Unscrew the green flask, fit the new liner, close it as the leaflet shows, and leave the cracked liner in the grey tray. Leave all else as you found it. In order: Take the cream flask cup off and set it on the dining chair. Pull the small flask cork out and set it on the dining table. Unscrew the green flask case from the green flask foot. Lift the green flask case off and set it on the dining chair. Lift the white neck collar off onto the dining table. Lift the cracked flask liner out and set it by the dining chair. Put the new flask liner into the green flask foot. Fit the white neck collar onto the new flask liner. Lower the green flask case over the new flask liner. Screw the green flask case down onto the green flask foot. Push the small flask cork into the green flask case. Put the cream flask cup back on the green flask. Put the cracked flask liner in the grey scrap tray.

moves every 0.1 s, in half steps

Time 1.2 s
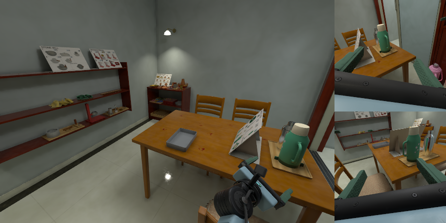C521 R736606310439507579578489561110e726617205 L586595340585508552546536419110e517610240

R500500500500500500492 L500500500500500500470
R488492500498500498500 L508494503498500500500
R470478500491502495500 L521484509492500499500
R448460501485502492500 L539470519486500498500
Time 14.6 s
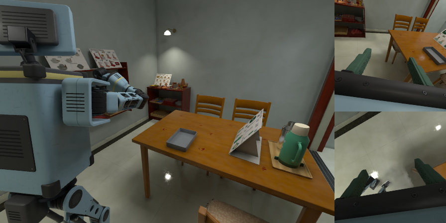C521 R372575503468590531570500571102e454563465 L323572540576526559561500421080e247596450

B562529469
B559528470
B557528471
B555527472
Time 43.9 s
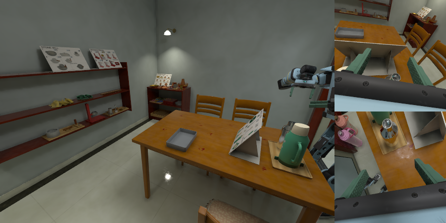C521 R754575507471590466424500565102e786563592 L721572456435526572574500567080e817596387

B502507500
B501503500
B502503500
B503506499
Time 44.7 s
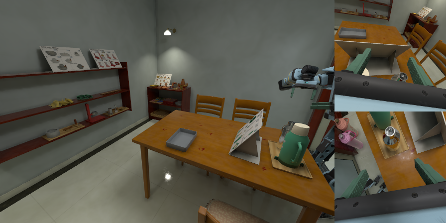C521 R749575500471589466424500565102e782563584 L716572448436526572575500566080e811596379

B513526495
B515529495
B516532495
B517533494
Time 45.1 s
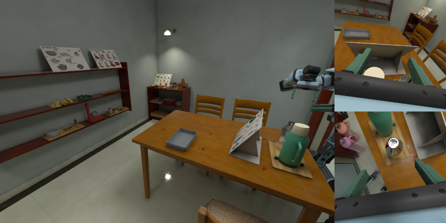C521 R741575488470589467425500566102e776563573 L707572438437526573576500565080e802596368

B518535494
B519536494
B519537493
B519537493
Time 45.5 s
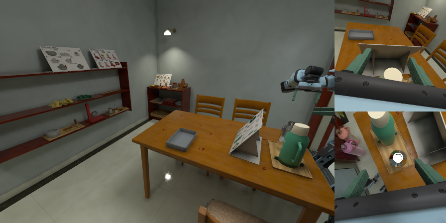C521 R732575475470590467427500568102e769563559 L697572425439526574577500564080e790596354

B518536494
B518535494
B518535494
B517533494
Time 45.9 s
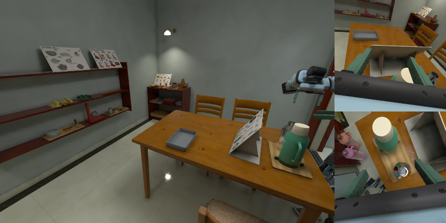C521 R722575463469590468428500569102e761563546 L687572413440526576578500562080e779596340

B515530495
B514527495
B512524496
B510520497
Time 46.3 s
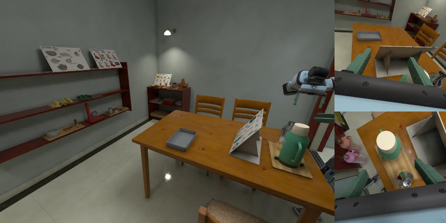C521 R715575453469590468429500570102e755563536 L679572404441526576579500561080e769596329

B508516497
B507512497
B504508498
B502504500
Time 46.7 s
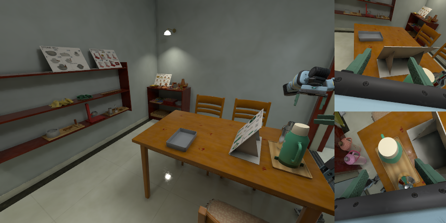C521 R712575449469590469429500571102e752563531 L675572401442526577580500560080e765596324

hold
hold
hold
hold
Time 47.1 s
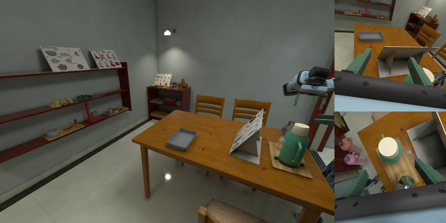C521 R712575450468590468429500571102e752563531 L676572401442526577580500561080e765596324

hold
R493510491502500498500 L506504497496506499480
R483524480503498495500 L514508496492514497500
R471542466507498495500 L519514491490522497500
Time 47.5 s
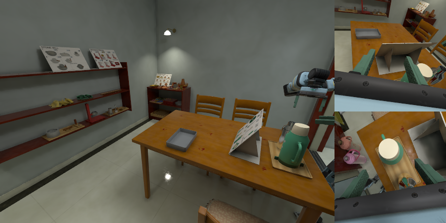C521 R710578447471591470429500570102e751564528 L678573400447530580584502555060e764594323

R462556459507498493500 L525516488485528496500
R467558464505498495500 L528518486483530494500
R479552477 L530518486483530494500
R490532489500500500500 L531518488483532496500
